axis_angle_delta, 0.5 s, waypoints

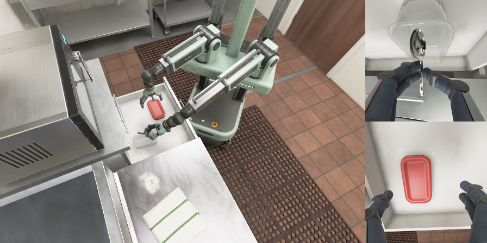R 402 -401 140, 0 0 -100, 71 -70 0, 119, tips 0 -69 145, 12 67 146, -12 68 146. L 624 -331 105, 42 -67 -61, 85 52 0, 1, tips 0 1 142, 12 -15 148, -12 -18 147. Camera 1086 20 1239, -49 -14 -86, -35 94 5

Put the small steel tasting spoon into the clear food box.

right gripper: 11.9; thumb: 0.0 0.0 0.0; index: 0.0 0.0 0.0; middle: 0.0 0.0 0.0
left position: 0.0 0.0 -4.2; rotation: 0.89 -0.46 0.02 0.5; gripper: 0.0; thumb: 0.0 -0.2 -0.2; index: 0.0 0.2 -0.1; middle: 0.0 0.2 -0.1
